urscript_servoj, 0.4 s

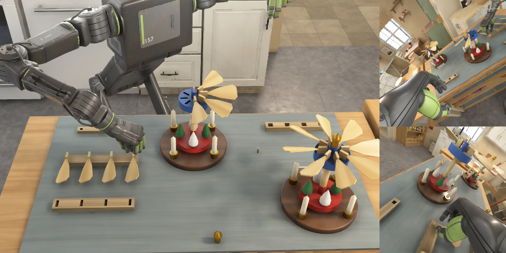R joints 104 74 -107 100 120 -59 -40, 448 -307 65, -8 5 -100, 53 85 0, 4, tips 15 33 124, 16 61 125, 6 43 74, -10 40 66, -21 39 59. L joints 109 70 -57 115 106 -97 23, 360 268 310, 0 0 -100, -87 49 0, 32, tips 15 -23 124, 24 -71 125, 6 -70 126, -10 -40 66, -21 -39 60. Torso joints 359. Base. Camera 1348 -704 1008, -63 42 -66, 55 83 0
servoj([1.8174, 1.2873, -1.8645, 1.7369, 2.0962, -1.0243, -0.6902]) # right
rq_move(243) # right
set_thumb([0.015, 0.033, 0.124]) # right
set_index([0.016, 0.061, 0.125]) # right
set_middle([0.006, 0.043, 0.074]) # right
set_ring([-0.010, 0.040, 0.066]) # right
set_little([-0.021, 0.039, 0.059]) # right
servoj([1.8967, 1.2259, -0.9927, 2.0150, 1.8552, -1.6904, 0.4023]) # left
rq_move(169) # left
set_thumb([0.015, -0.023, 0.124]) # left
set_index([0.024, -0.071, 0.125]) # left
set_middle([0.006, -0.070, 0.126]) # left
set_ring([-0.010, -0.040, 0.066]) # left
set_little([-0.021, -0.039, 0.060]) # left
set_torso([0.359])
set_base([0.000, 0.000, 0.0000])

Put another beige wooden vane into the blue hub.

servoj([1.7908, 1.2813, -1.8684, 1.7323, 2.0927, -0.9980, -0.7037]) # right
set_ring([-0.010, 0.040, 0.065]) # right
set_middle([0.006, -0.071, 0.126]) # left
set_little([-0.022, -0.039, 0.059]) # left
set_base([0.000, 0.000, -0.0001])
